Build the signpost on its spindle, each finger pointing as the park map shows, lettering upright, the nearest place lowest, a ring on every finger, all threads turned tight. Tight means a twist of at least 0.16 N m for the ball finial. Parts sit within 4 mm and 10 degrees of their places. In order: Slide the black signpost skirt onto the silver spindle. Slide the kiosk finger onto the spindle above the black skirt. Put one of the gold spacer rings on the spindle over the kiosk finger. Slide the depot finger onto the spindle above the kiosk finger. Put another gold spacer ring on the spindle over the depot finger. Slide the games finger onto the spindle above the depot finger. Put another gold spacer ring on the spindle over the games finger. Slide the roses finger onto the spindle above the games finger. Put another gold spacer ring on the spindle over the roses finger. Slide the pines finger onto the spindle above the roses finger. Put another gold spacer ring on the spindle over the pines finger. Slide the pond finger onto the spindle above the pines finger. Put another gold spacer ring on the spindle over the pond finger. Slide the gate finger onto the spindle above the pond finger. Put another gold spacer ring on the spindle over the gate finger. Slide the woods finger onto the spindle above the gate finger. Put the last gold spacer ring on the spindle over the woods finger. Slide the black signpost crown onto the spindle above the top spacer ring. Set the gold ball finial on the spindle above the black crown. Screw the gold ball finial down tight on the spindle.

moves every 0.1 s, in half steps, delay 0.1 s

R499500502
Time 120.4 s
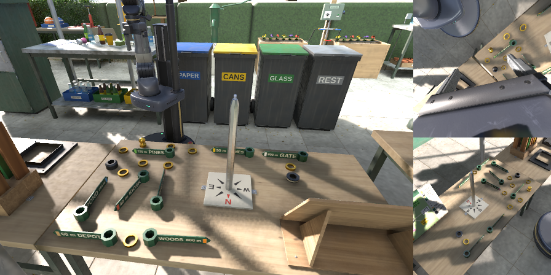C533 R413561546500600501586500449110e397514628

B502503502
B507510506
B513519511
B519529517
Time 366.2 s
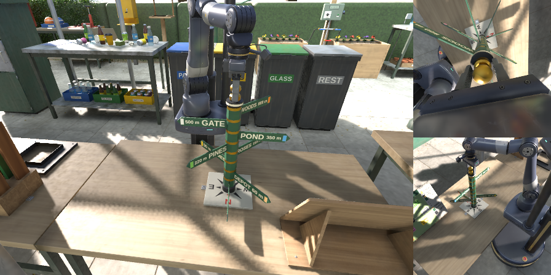C533 R523575428500600500507500400047e494507507

R499500502500388500500
R499498502500388500500
R499498502500388500500
R497498501500390500500
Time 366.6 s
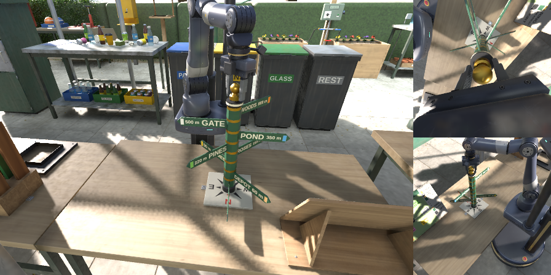C533 R523575428500600500579500439047e494507507

R499500502500390500500
R499500502500388500500
R499498502500388500500
R497498501500390500500
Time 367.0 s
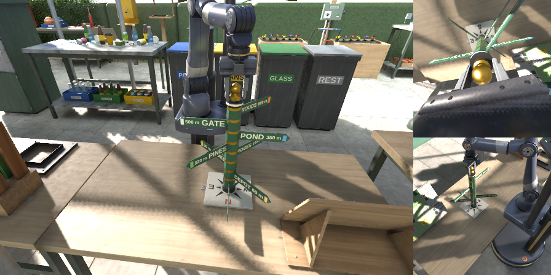C533 R523575428500600500598500518047e494507507

R497500501500390500500
R499500502500388500500
R499498502500388500500
R499498502499388502500
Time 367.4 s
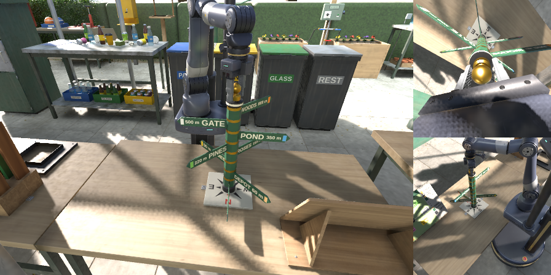C533 R523575428500600500553499585047e494507507

R497500501499388502500
R496500502500390500500
R497498501500390500500
R499498502500388500500
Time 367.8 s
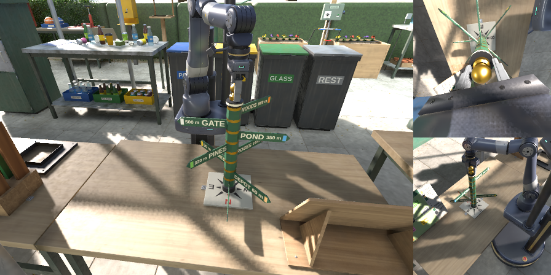C533 R523575428500600500471500596047e494507507

R499500502500404500500
R499500502500424500483
R499498502500454500500
R499498502500482500500
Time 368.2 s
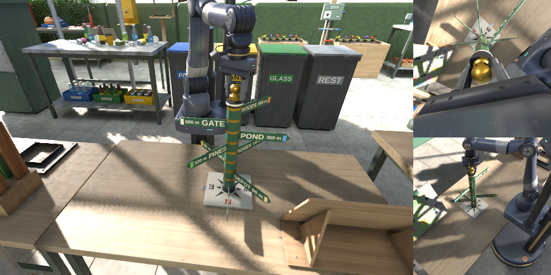C533 R523575428500600500419500559047e494507507

hold
hold
hold
hold
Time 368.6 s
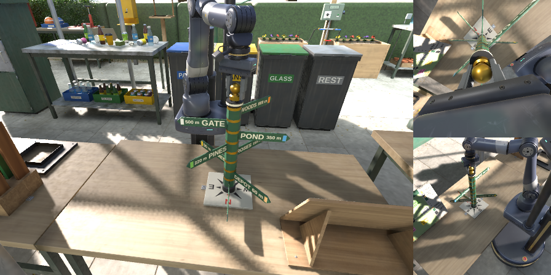C533 R523575429500600500417500556037e494507507

R497500501500520500500
R497500501500546500492
R497500501500576500500
R497500501500600500500
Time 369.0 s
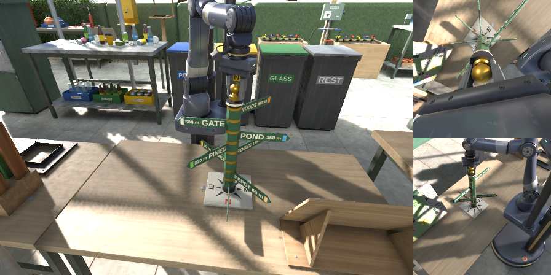C533 R523575428500600500432500574037e494507507

R496500502500612500500
R496500502500616500500
R496500502500616500500
R496500502500614500500
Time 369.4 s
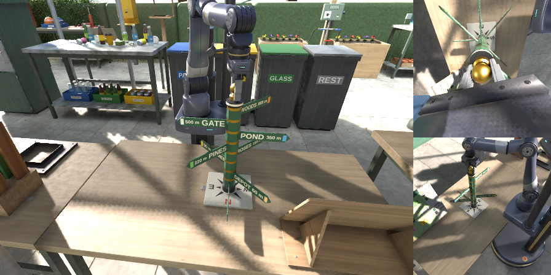C533 R524575428500600500510500599037e494507507

R497500505500616500500
R497500505498616499500
R497500505498616499500
R497500505500616500500
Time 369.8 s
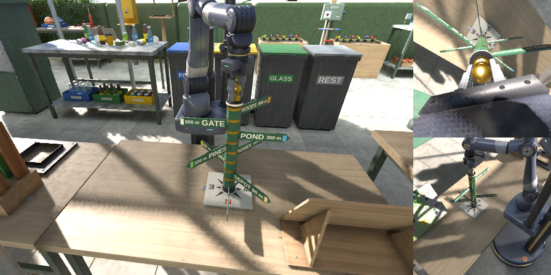C533 R523575428500600500583500557037e494507507

R498500506500618500500
R498500506500618500500
R498500506500616500500
R498500506500616500500
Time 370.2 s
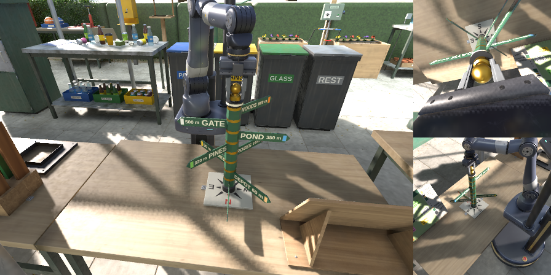C533 R523575428500600500596500472037e494507507

R501500506498616499500
R501500506498614499500
R501500506498600499500
R501500506498580499500
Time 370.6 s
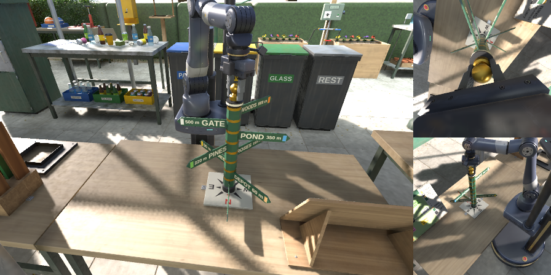C533 R523575428500600500541500409037e494507507

R502500504498558499500
R502500504498542499500
R502498504498542499500
R502498504498550499500
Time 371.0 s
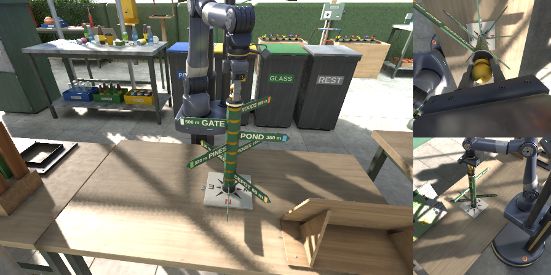C533 R523575428500600500501500400037e494507507

R502498504498558499500
R502498504498560499500
R502498504498552499500
R501498503498542499500
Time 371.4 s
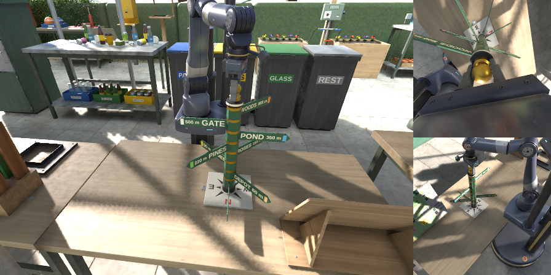C533 R523575428500600500460500408038e494507507

R501498503500528500500
hold
hold
R499498502
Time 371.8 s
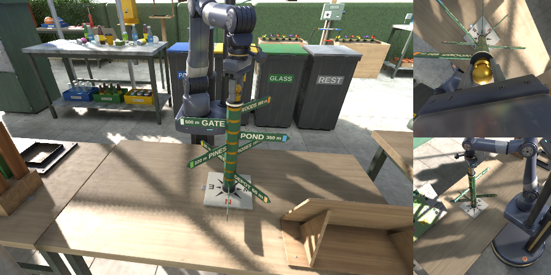C533 R523575428500600500446500416038e494507507

hold
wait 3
R498498503500500500526
hold
hold
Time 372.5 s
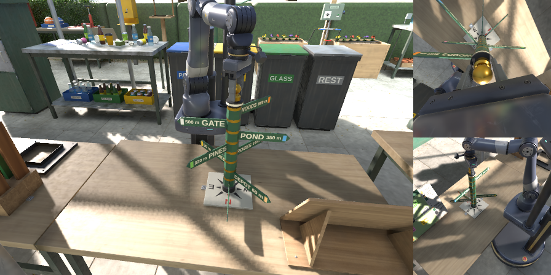C533 R523575428500600500446500416052e494507507

hold
hold
hold
R497490501
R498470503
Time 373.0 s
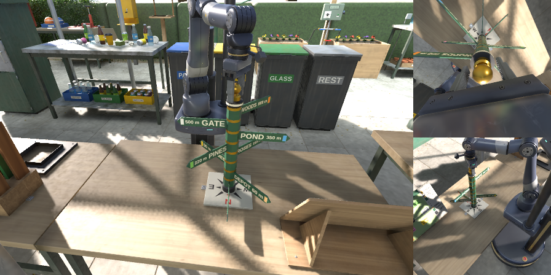C533 R523575428500600500446500416064e494507507

R497440508
R494408513
R488400533
R480418563
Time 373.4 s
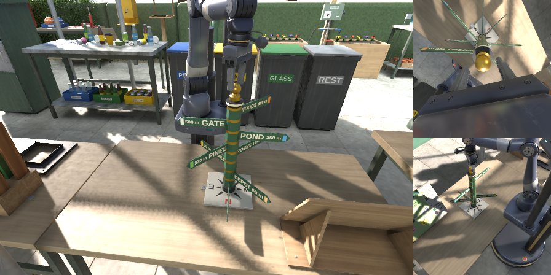C533 R523560430500600500446500416064e492506511

R473442588
R468468599
R471486587
R480496559
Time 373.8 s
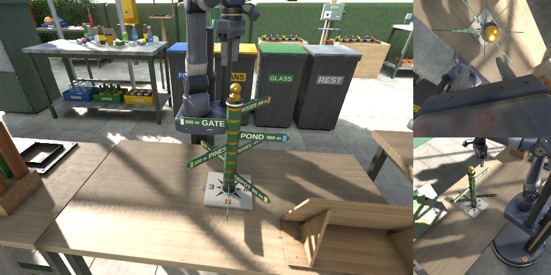C533 R517549449500600500446499416064e486504529

R489500531
R495500511
hold
hold
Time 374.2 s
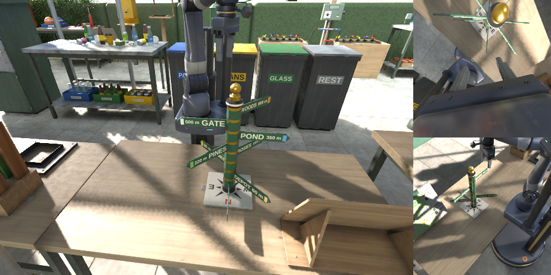C533 R515549455500600500446500416064e484503532

hold
hold
R498500499
hold
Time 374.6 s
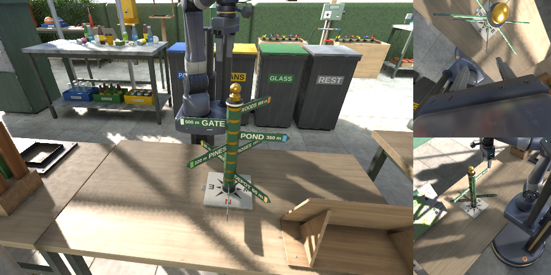C533 R515549455500600500446500416064e484503532

hold
hold
hold
hold
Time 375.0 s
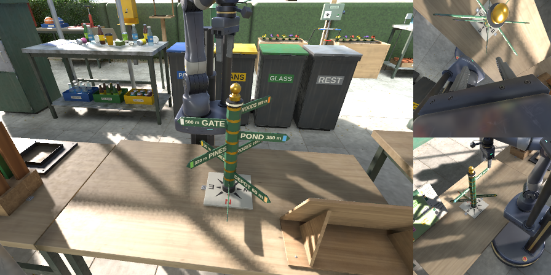C533 R515549454500600500446500416064e484503532

done
